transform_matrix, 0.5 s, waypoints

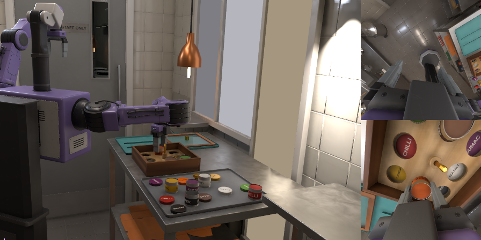R 466 -320 57, 0 0 -100, -98 20 0, 49. L 499 309 472, 0 0 -100, 0 -100 0, 94. Base. Camera -972 -954 561, 91 34 -22, 36 -93 4
right matrix: -0.197 -0.980 0.003 0.466 -0.980 0.197 0.002 -0.320 -0.003 -0.003 -1.000 0.057; gripper: 0.049
left matrix: 1.000 0.000 0.000 0.499 0.000 -1.000 0.000 0.309 0.000 0.000 -1.000 0.472; gripper: 0.094
base: 0.000 0.000 0.000

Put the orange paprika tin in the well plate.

right matrix: -0.194 -0.981 -0.003 0.466 -0.981 0.194 0.000 -0.320 0.001 0.003 -1.000 0.047; gripper: 0.040
left matrix: 1.000 0.000 0.000 0.500 0.000 -1.000 0.000 0.309 0.000 0.000 -1.000 0.472
